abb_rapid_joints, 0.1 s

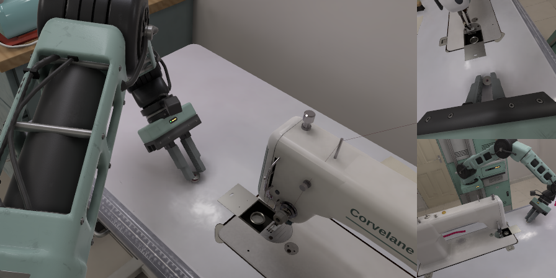R joints -39 66 5 72 -36 80 -28, 679 137 22, 0 -71 -70, -100 0 0, 20. Torso joints 626. Camera 287 -245 628, 54 48 -69, 70 -72 5
MoveAbsJ [-39.5,66.0,4.9,72.2,-36.5,79.8,-27.9], vmax, fine, tool0;
g_MoveTo 19.5;
Set_torso [625.6];

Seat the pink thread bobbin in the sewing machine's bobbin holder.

MoveAbsJ [-39.2,64.9,4.9,73.1,-36.5,79.8,-28.2], vmax, fine, tool0;
g_MoveTo 14.6;
